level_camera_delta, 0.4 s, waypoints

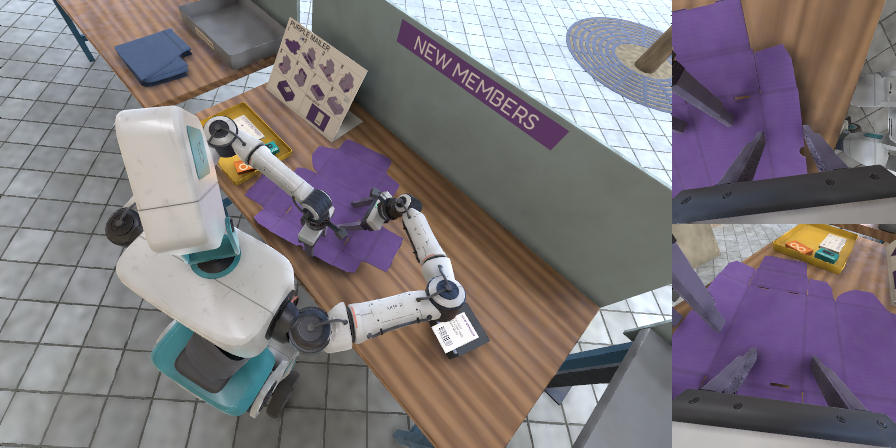R 138 967 591, -57 76 30, 46 0 89, 98. L 27 944 467, 4 100 7, -47 8 -88, 70. Base. Camera 986, 8 86 50, 100 -10 0

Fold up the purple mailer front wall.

R494524494499500498502 L501524502501500499501 B500500500
